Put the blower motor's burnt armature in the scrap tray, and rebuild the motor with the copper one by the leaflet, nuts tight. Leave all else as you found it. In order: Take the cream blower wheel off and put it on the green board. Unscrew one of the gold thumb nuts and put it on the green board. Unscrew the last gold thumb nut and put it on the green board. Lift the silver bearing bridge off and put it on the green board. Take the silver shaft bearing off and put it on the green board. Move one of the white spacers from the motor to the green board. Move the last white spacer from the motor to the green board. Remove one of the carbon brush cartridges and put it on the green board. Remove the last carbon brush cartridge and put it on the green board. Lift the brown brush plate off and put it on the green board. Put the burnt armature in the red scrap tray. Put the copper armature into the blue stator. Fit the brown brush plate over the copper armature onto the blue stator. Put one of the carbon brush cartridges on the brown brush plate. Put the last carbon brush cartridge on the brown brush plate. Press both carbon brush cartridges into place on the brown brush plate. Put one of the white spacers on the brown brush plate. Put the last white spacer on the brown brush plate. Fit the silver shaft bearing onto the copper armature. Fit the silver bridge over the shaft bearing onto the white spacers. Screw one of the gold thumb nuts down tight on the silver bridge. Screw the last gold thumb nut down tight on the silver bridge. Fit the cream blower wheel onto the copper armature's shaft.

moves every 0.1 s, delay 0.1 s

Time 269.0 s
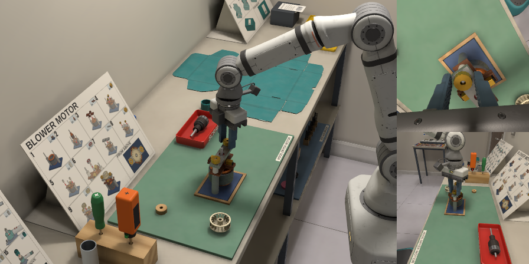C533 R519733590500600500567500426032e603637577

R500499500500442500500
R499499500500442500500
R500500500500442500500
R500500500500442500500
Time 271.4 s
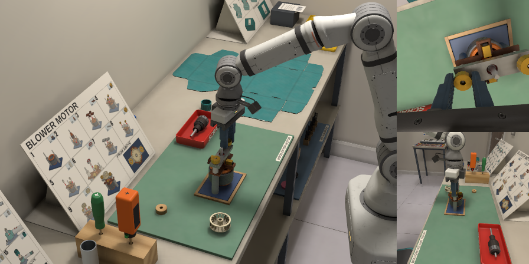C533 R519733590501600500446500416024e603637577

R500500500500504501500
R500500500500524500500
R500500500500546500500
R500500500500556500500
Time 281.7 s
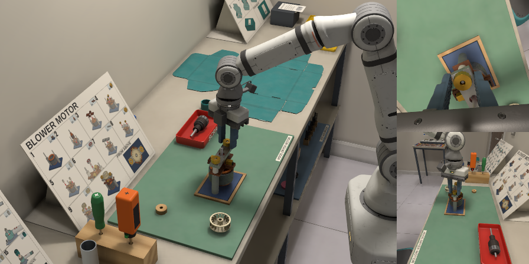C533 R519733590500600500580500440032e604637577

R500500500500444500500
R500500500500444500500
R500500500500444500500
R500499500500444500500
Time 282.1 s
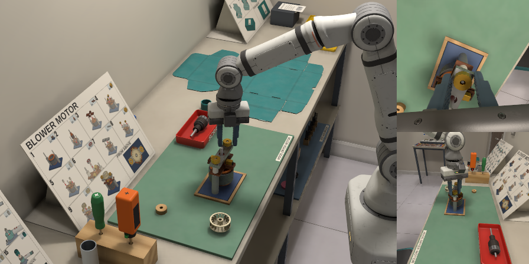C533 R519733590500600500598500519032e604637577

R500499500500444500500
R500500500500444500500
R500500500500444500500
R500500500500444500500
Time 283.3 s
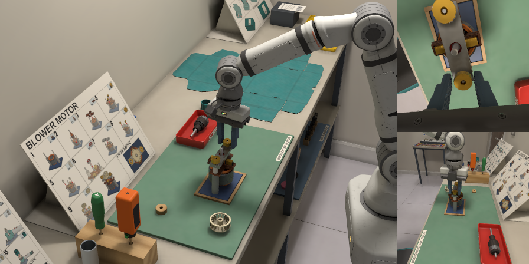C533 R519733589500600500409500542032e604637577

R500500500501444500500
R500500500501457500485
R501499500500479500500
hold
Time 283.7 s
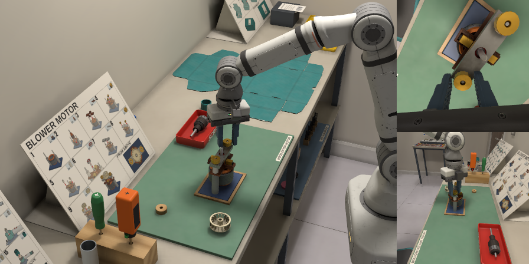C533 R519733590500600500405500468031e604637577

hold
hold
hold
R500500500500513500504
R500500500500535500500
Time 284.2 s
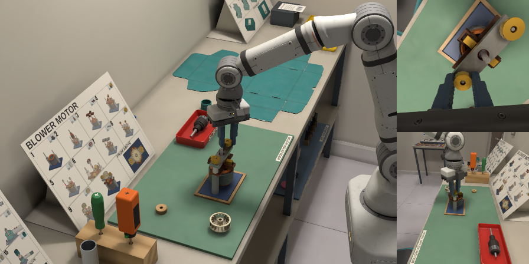C533 R519733590500600500407500463024e604637577

R501500500500550500500
R501500500500555500500
R501500500500556500500
R501500500500556500500
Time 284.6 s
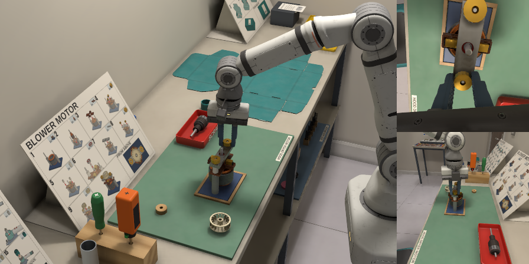C533 R519733590500600500404500527024e604637577

R501500500500556500500
R501500500500556500500
R501500500500556500500
R501500500500556500500
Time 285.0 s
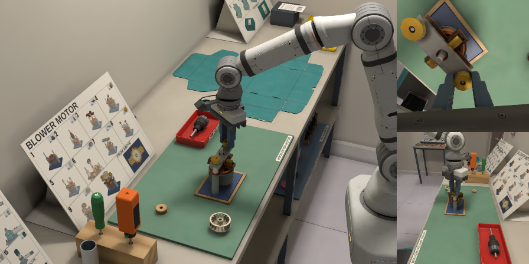C533 R519733590500600500456500590024e603637577

R501500500500556501500
R501500500500556501500
R501500500500556500500
R501500500500556500500
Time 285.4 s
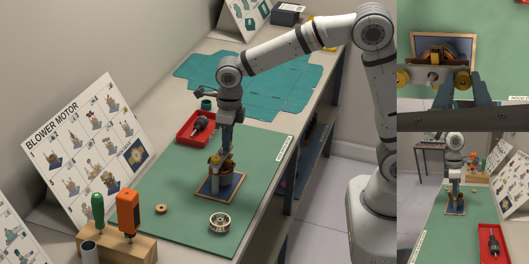C533 R519733590500600500537500593024e604637577

R501500500500556500500
R501500500499556500500
R501500499499556500500
R501500499500556500500
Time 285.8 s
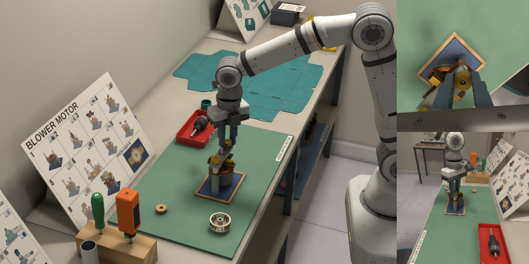C533 R519733590500600500594500535024e604637577

R501500499500555500500
R501499499500556500500
R500499499500556500500
R500500500500557500500
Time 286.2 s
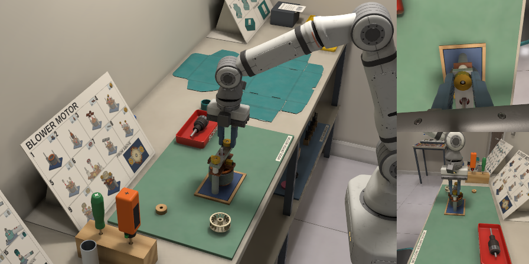C533 R519733590500600500584500445024e603637577

R501500500500557501500
R501500500500557501500
R500499500500544500500
R500499499500522500500
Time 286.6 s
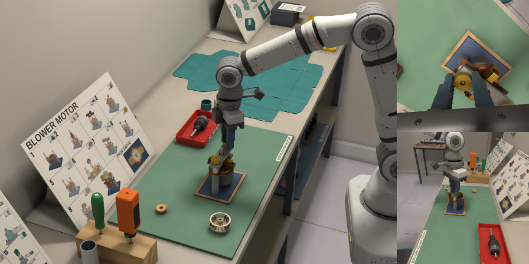C533 R519733590500600500518500402025e604637577

hold
hold
R500500500500501500511
hold
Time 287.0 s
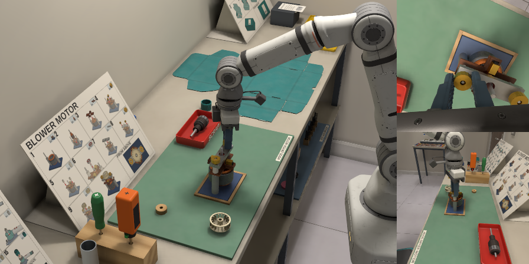C533 R519733590500600500507500400025e604637577

hold
hold
R500498500500499500500
R500490500500497500500
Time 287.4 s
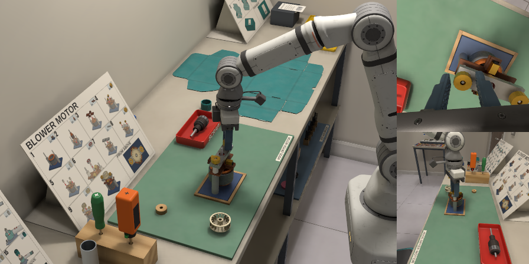C533 R519733590500600500506500400036e604637577

R500480500500493500500
R501472500500482500500
R500470497500469500534
R498478481500459499500
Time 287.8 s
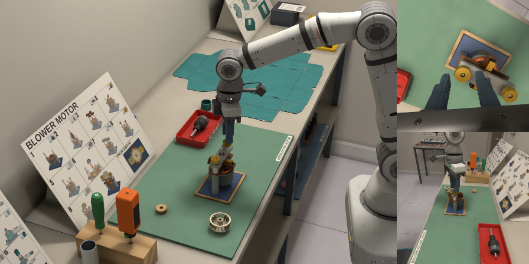C533 R519724589499600500526500403036e607636577

R496490464500453499500
R494503455500451500500
R495511454500450500500
R495517454500450500500
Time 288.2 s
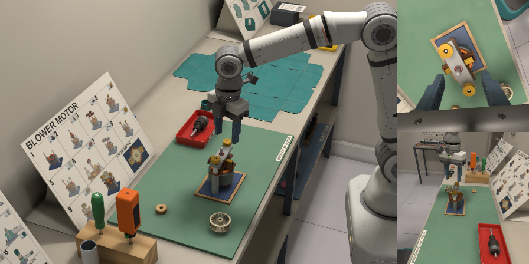C533 R518721577500600500577500436057e607636573

R495519455499450500500
R495521456499450500500
R495523457500450500500
R495525458500450500500
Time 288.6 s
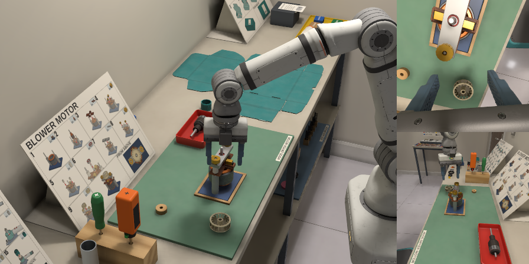C533 R516729557500600500600500506070e602637568

R496527460500451500500
R496528466499454500500
R497528472499459500500
R498525482500467500500
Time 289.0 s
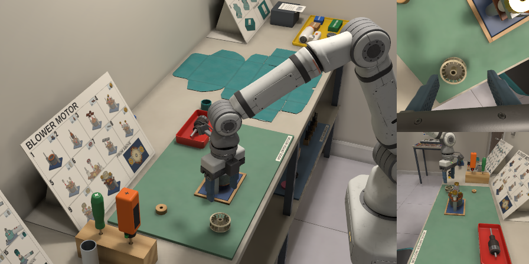C533 R514742539500600500565500576070e593642560

R499520489500476500500
R499511496500487500500
hold
hold
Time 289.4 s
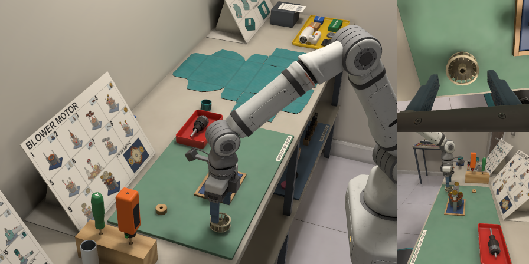C533 R513749534500600500540500592070e590644558

hold
R500507500
R501515500
R501522500
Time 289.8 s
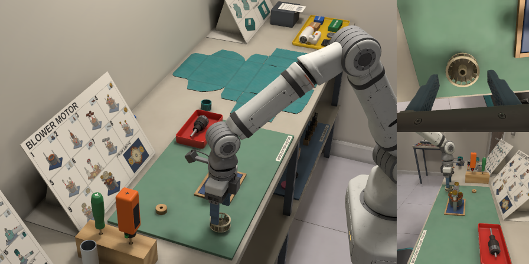C533 R513751534500600500540500592070e590644558

R500525500
R500521500
R500513500
R500505500
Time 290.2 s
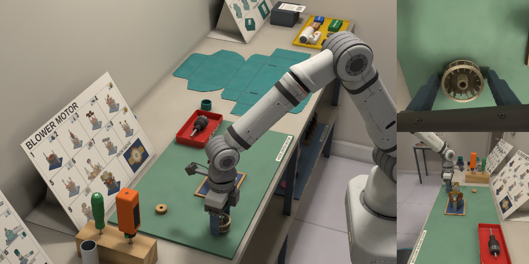C533 R513760534500600500540500592070e586647557

hold
hold
R501500500500500500460
R501500500500500500460
R500500500499500500460
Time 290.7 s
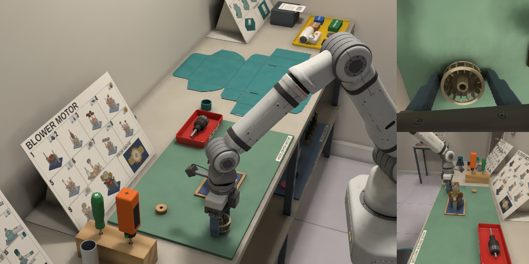C533 R513761534500600500540500592070e585647557

R500500500499500500460
R500500500500500500460
R500500500501500500490
R500500500500500500490
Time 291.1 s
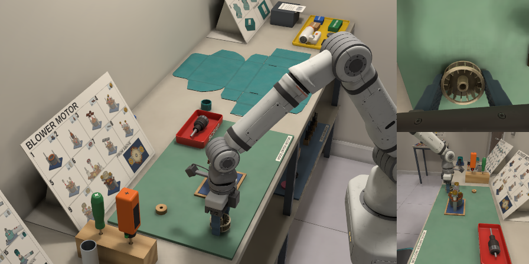C533 R513761534500600500540500592054e585647557

R500500500500500500490
hold
hold
hold
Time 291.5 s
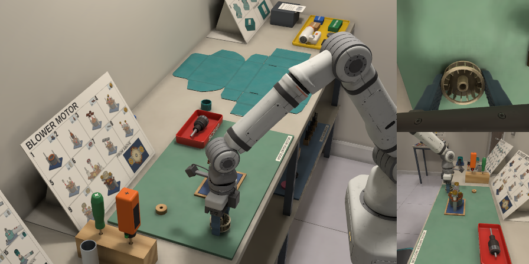C533 R513761534500600500540500592054e585647557

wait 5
R500491500
R500480500500499500500
R500469502500495500500
R500462505500490500500
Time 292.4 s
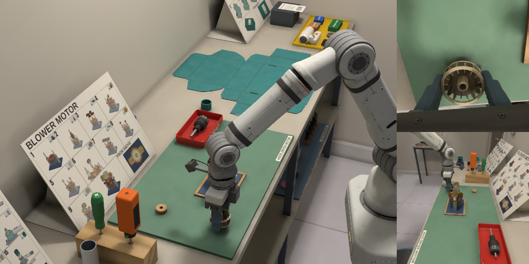C533 R513756534500600500538500592054e587646557

R500456511500484500500
R501453519500478499500
R501455528500473499500
R502460534500468500500
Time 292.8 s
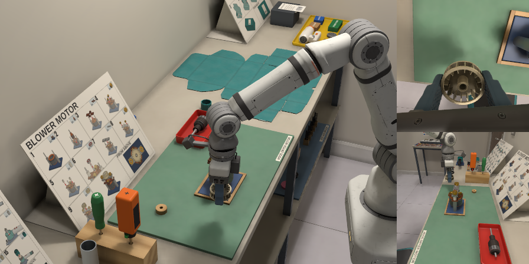C533 R513734543500600500506500600054e597640563

R502466541500464500500
R502472546501461500500
R502480549501459500500
R503486549501457500500
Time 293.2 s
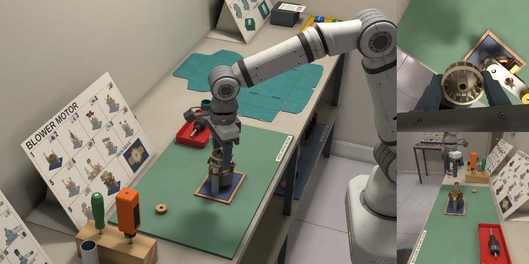C533 R514723559500600499458501591054e602637568

R502494545501459500500
R502501538501463500500
R501507526501470500500
R501508514501478500500
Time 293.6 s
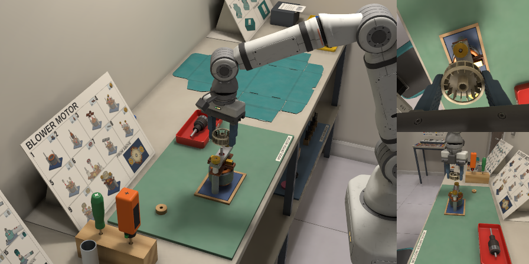C533 R515721577500600499415500553054e605636573

R500506505500488500500
R500502502
R500500501500500500500
hold
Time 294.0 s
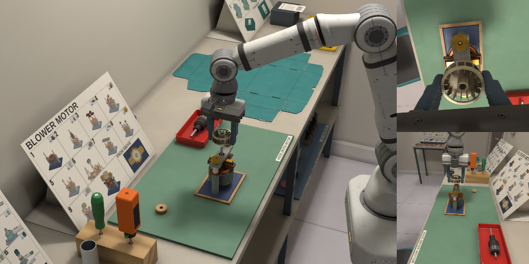C533 R515723580500600500408500539054e604637574

R500501499
R500506500
R500511500
R500512500
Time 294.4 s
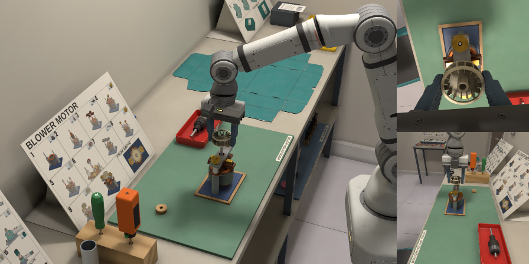C533 R515725579500600500408500539054e603637574

R500509500
R501505500
hold
R500500500
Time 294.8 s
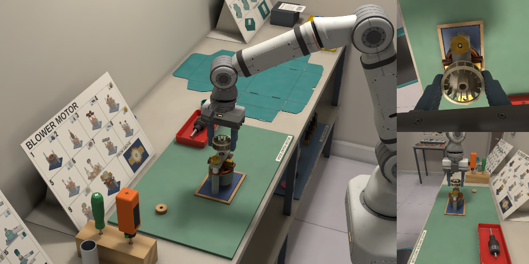C533 R515728579500600500408500539054e602637575

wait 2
R500504500
R500508500
R500511500
R500510500
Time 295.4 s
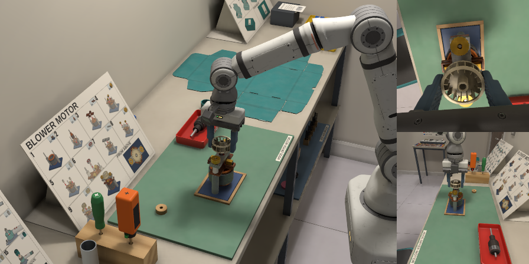C533 R515730579500600500408500539054e602637575

R500509500
R500507500
hold
hold
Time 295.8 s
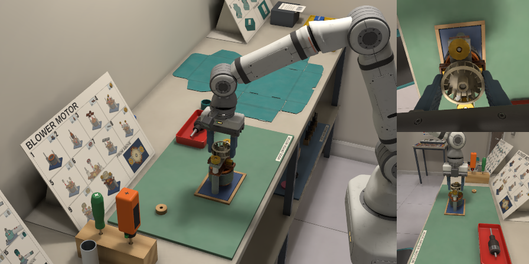C533 R515734579500600500408500540054e600638575

R500500500
hold
R500500500500500500516
hold
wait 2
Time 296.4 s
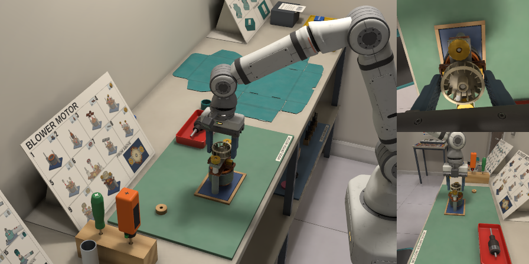C533 R515734579500600500408500539070e600638575

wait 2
R500499500
R501492500
R501483500
R500474500
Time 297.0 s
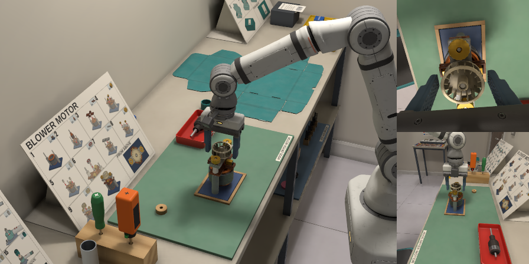C533 R515733579500600500408500539070e601638575

R499468500
R500464500
R501464500
R500471500
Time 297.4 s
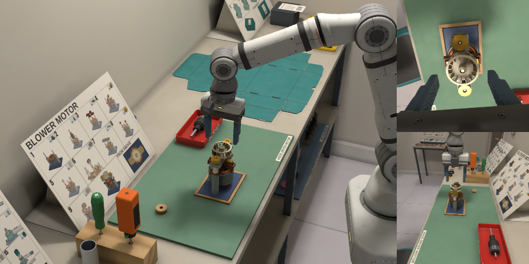C533 R515718579500600500408500539070e606636574

R500480500
R500490500
R500496500
hold
